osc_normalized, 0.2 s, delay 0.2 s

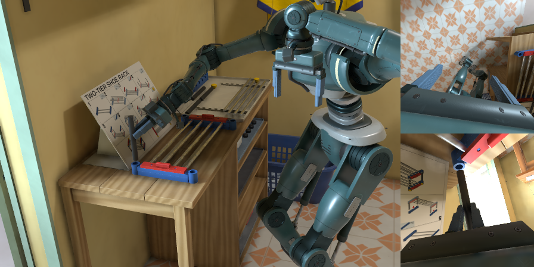R 658 -134 147, 85 14 -50, -16 99 0, 17. L 300 279 352, -1 0 -100, 48 -88 0, 110. Base. Camera 898 1272 784, -29 -86 -42, -94 34 -5

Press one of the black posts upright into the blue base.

[-0.004, 0.003, -0.047, 0.000, 0.000, 0.000, 0.84, 0.000, 0.000, 0.000, 0.000, 0.000, 0.000, -1.00, 0.000, 0.000, 0.000]
